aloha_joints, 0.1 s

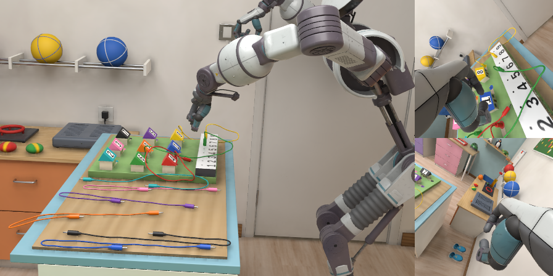R joints 151 95 -90 128 87 -85 34, 522 -456 402, 0 0 -100, 100 0 0, 8, tips 24 38 133, 27 78 136, 8 54 93. L joints -21 120 35 116 114 -24 -51, 680 252 157, 32 7 -95, -20 98 0, 7, tips 24 -38 133, 26 -78 136, 9 -54 93. Torso joints 402. Base. Camera 457 2133 688, 8 -96 -28, -99 -10 5
[-0.371, 2.101, 0.609, 2.029, 1.984, -0.427, -0.882, 0.06, 0.024, -0.038, 0.133, 0.026, -0.078, 0.136, 0.009, -0.054, 0.093, 2.637, 1.652, -1.565, 2.233, 1.525, -1.492, 0.586, 0.07, 0.024, 0.038, 0.133, 0.027, 0.078, 0.136, 0.008, 0.054, 0.093, 0.402, 0.000, 0.000, 0.000]

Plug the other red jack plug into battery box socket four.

[-0.535, 2.067, 0.803, 1.916, 2.208, -0.622, -1.240, 0.06, 0.024, -0.038, 0.133, 0.026, -0.078, 0.136, 0.009, -0.054, 0.093, 2.636, 1.651, -1.566, 2.232, 1.524, -1.492, 0.586, 0.07, 0.024, 0.039, 0.133, 0.027, 0.078, 0.136, 0.008, 0.054, 0.092, 0.402, 0.000, 0.000, 0.000]
